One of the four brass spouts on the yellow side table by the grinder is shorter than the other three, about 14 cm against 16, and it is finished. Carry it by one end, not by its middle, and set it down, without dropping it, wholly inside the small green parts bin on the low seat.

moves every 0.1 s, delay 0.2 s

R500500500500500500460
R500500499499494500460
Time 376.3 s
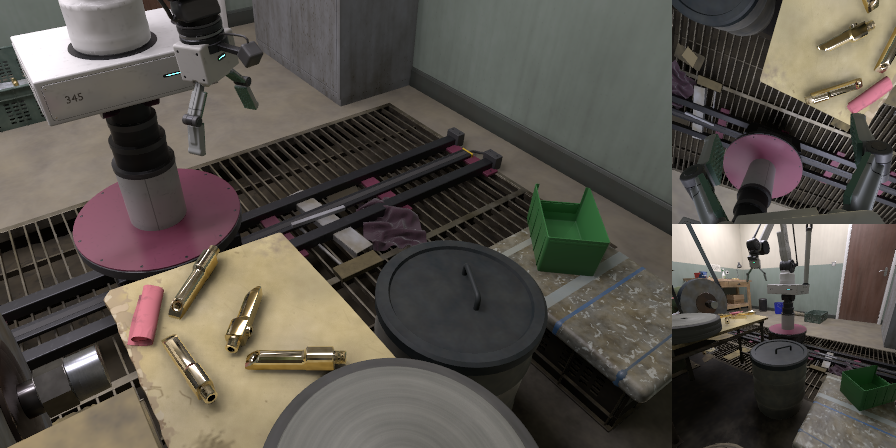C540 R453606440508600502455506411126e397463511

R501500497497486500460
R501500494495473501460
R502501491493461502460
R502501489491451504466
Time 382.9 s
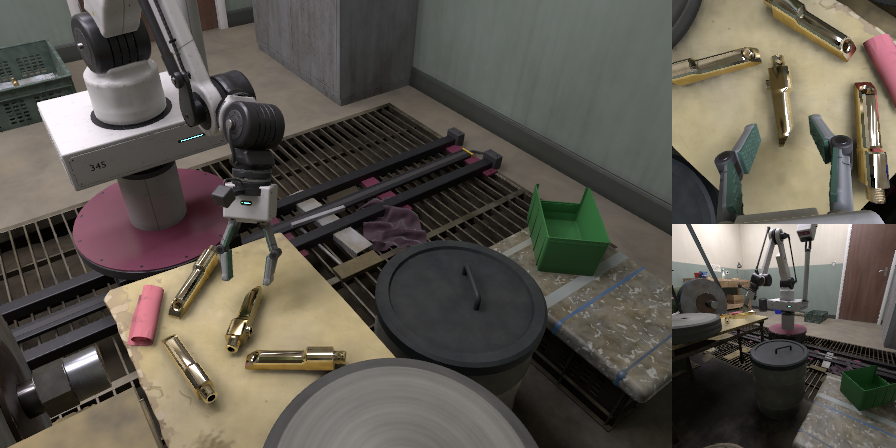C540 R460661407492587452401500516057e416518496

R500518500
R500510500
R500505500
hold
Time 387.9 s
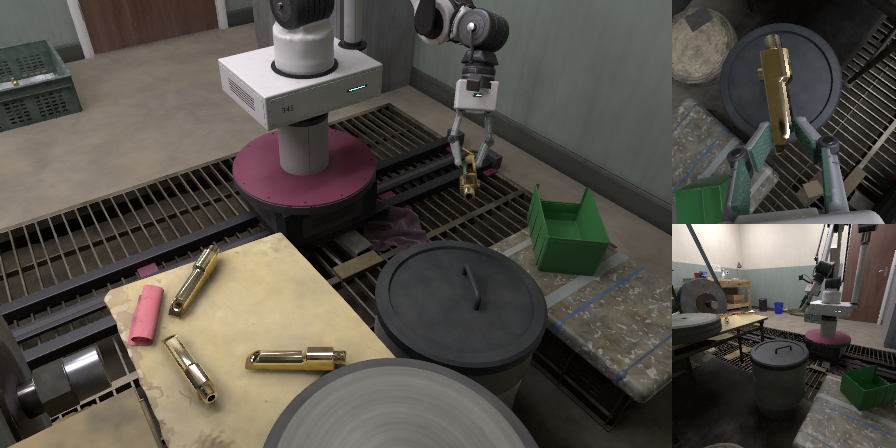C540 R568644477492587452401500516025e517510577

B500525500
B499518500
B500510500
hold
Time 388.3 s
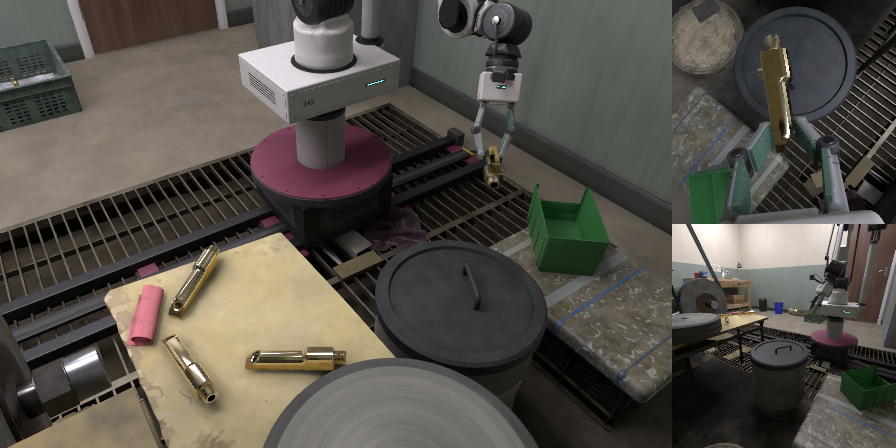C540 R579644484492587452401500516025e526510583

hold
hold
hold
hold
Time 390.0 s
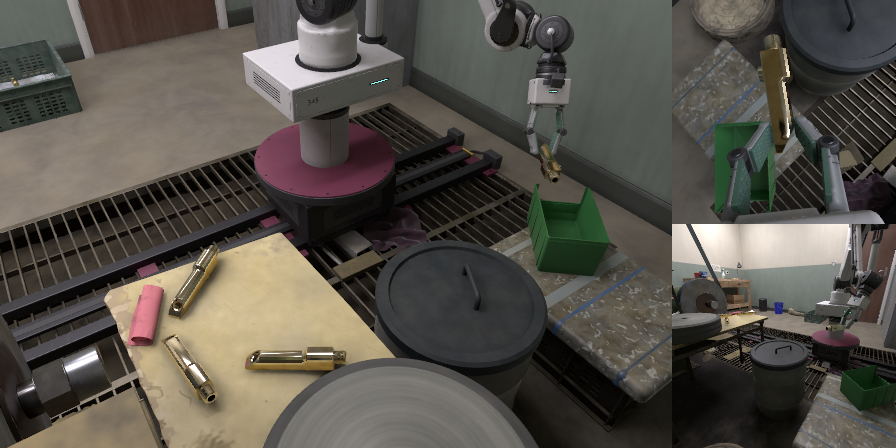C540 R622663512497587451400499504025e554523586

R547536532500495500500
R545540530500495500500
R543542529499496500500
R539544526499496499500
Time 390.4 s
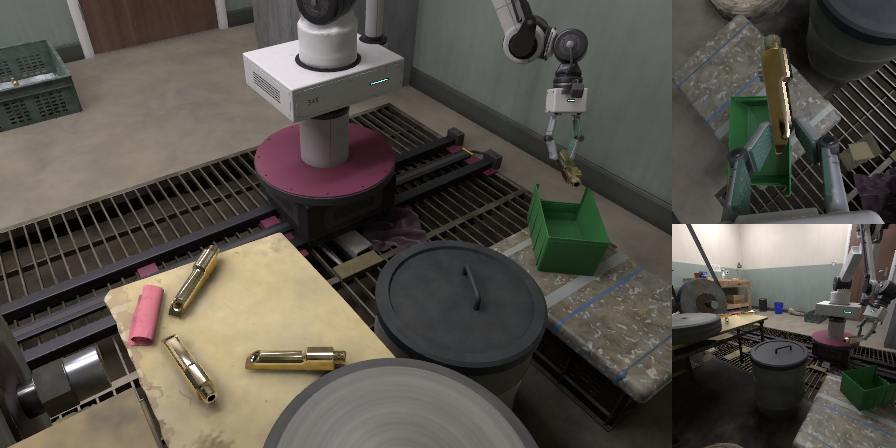C540 R637674522500587451400500500025e568534588

R534543523500496500500
R526537517500497500500
R518528512
R510516507
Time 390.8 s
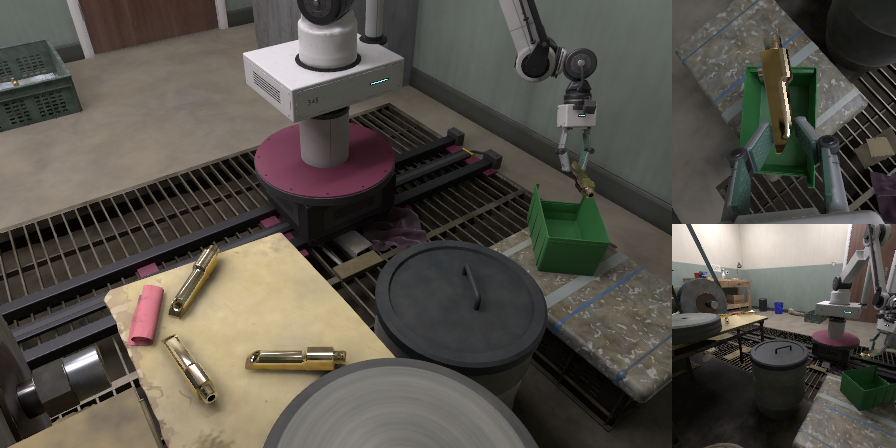C540 R651689531502587451400500495025e580547590

hold
hold
hold
hold
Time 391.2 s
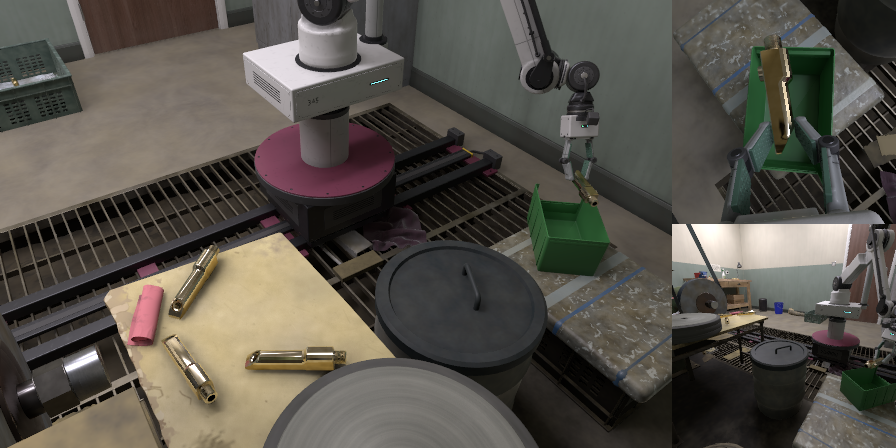C540 R654695533503587451400500494025e583551590

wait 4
R500509498
R500522495500500500500
R501538493501500500500
R501549492
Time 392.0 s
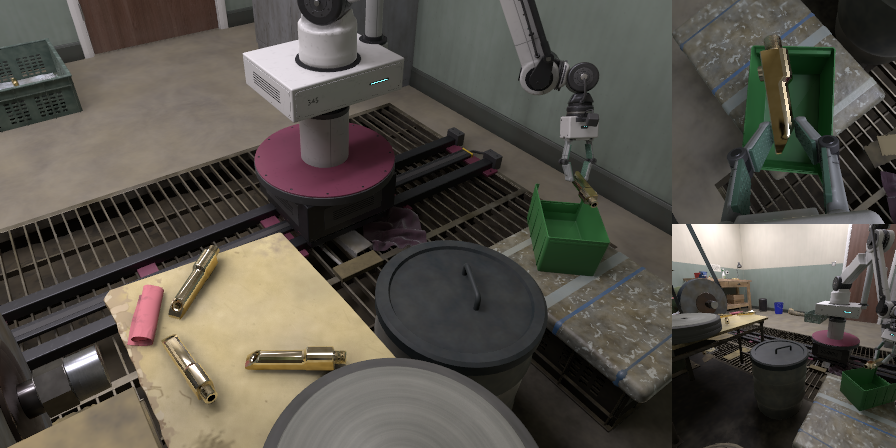C540 R654700532503587451400500494025e584553589

R501558493501500499500
R500562495501500499500
R500562496
R500558497
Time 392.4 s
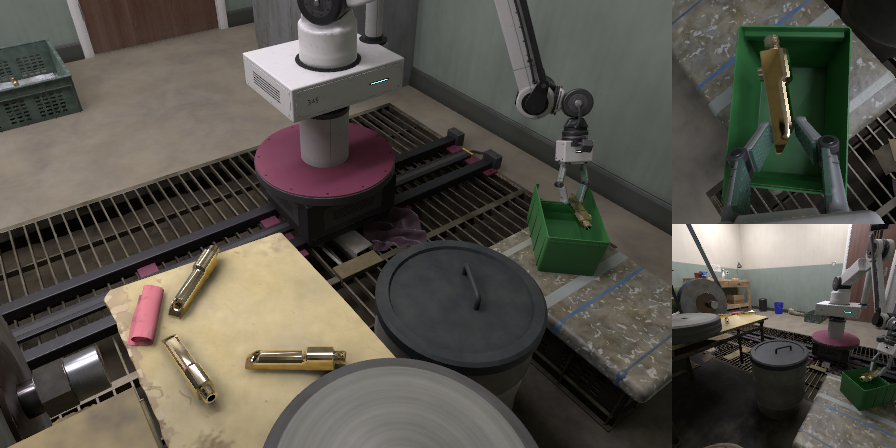C540 R655717530503588453400501494025e590569585

R500550498
R500540499
R500529500
R500520500
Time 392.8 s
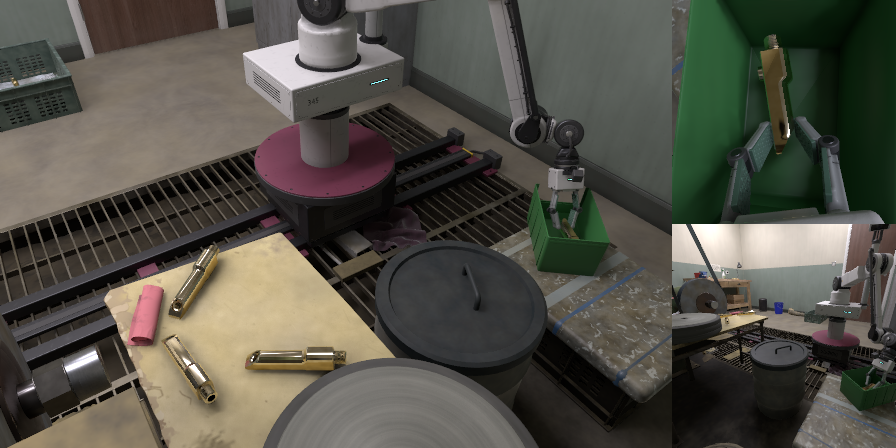C540 R655736529503588453400501494025e594585582

R500515500
R500513500
R500508500
R500504500
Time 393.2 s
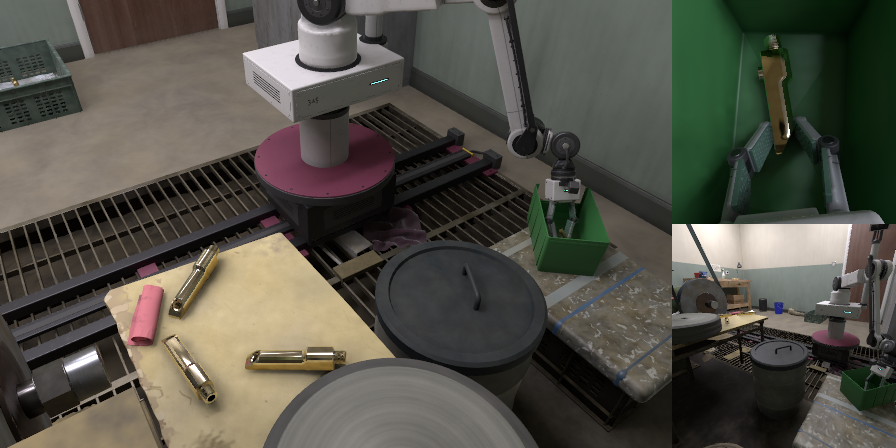C540 R655743529503588453400501494025e595592582

hold
hold
R500503500501500501521
hold
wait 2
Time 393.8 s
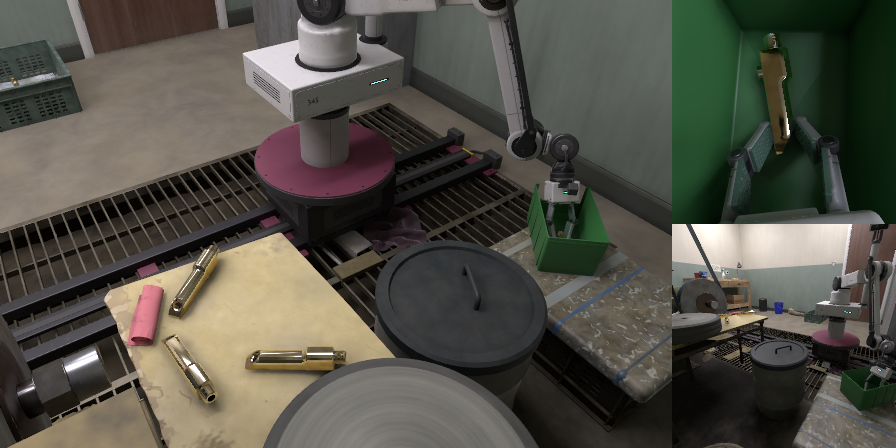C540 R655744529503588453400500494028e595593582

hold
hold
R500493500500500499500
R500481499499500499500
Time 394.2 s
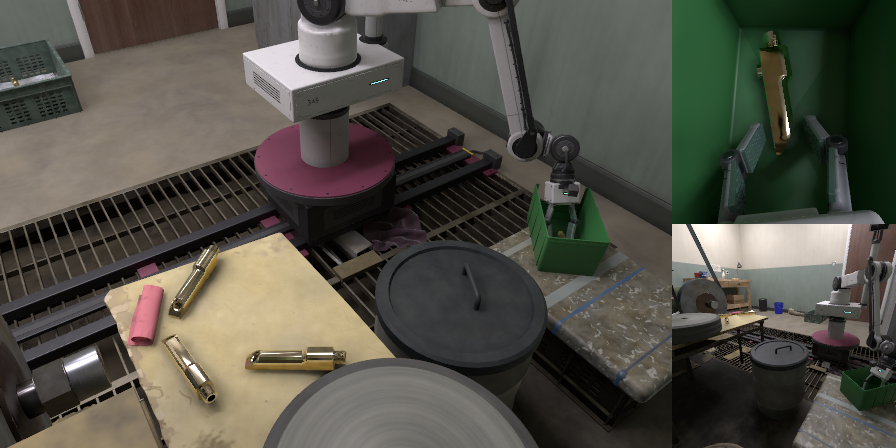C540 R655744529503588453400500494046e595593582

R500467499
R500456500
R500448501
R500444502
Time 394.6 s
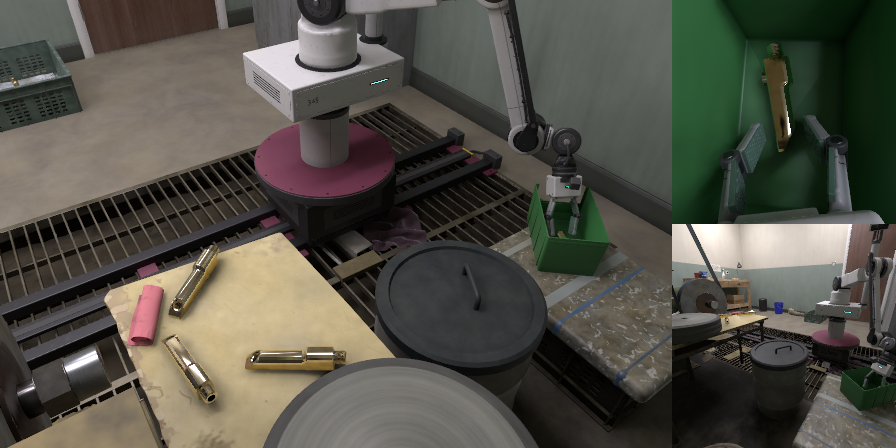C540 R655735529503588452400501494046e594584582

R499442504499499500540
R499442507499499500540
R499444510499499500540
R499448512499499500540
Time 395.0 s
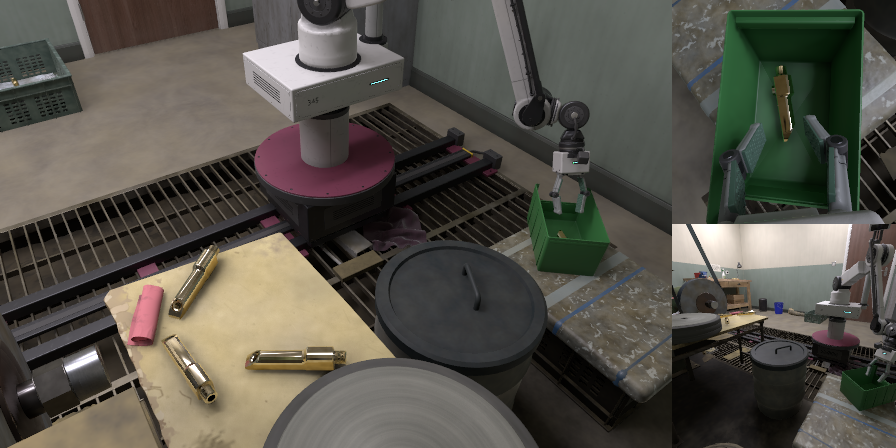C540 R654714530504588452400501493054e589566585

R499457512499499500540
R499467510499499500540
R499479507499500500531
hold
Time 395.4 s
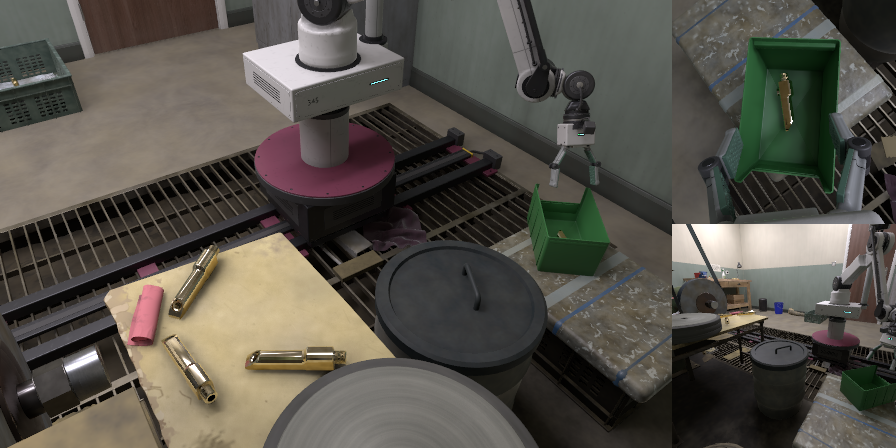C540 R654698534504587451400501492109e584552590

hold
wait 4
R501500500
hold
hold
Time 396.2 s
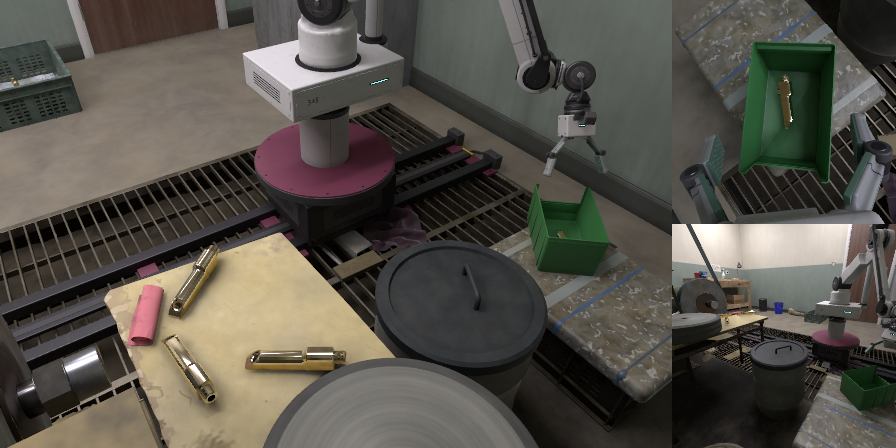C540 R654696535504587451400501493126e583550591

hold
hold
hold
hold
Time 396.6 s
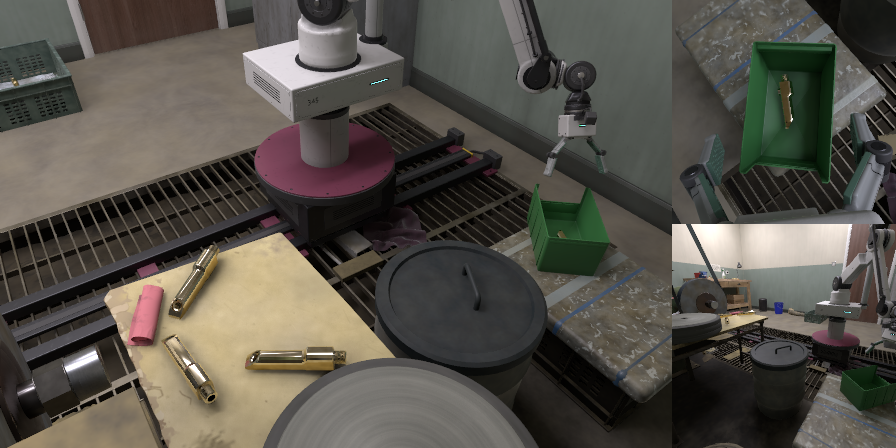C540 R654696535504587451400501493126e583550591

hold
hold
hold
hold
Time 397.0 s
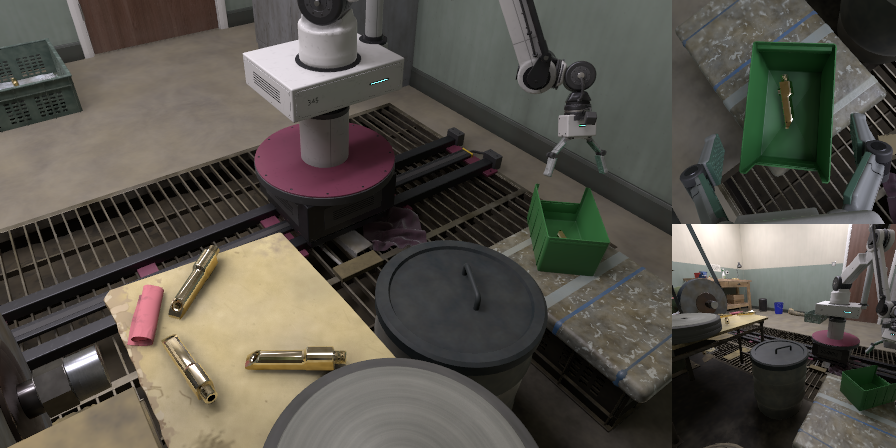C540 R654696535504587451400501493126e583550591

done
